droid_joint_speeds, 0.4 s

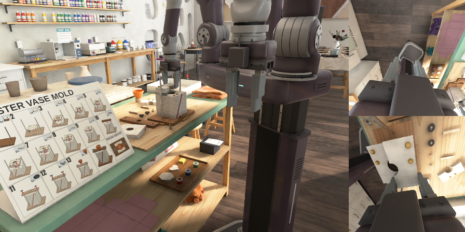R joints 77 7 42 115 0 16 -105, 122 -448 1032, 0 1 -100, 48 -88 -1, 55. L joints 20 -3 30 112 0 43 0, 339 289 1156, -1 -1 -100, 35 -94 0, 42. Torso joints 849. Base. Camera 700 655 1307, -45 -83 -34, -88 48 -3

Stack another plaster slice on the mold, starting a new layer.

[0.01, 0.09, 0.05, -0.06, 0.07, -0.08, -0.09, 0.50, 0.00, 0.00, 0.00, 0.00, 0.00, 0.00, 0.00, 0.55, 0.000, 0.000, 0.000, 0.000]
